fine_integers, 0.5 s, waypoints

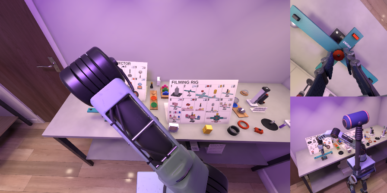R 470 371 108, 0 0 -100, -83 56 0, 27. Base. Head 0 46. Camera 1 136 695, 70 0 -72, 0 -100 0
47006,37136,10806,-14791,27709,-10,2667,0,0,0,4,7987

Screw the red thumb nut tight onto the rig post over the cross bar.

46907,37036,10806,-16077,27029,-128,3888,-7,10,0,5,7983
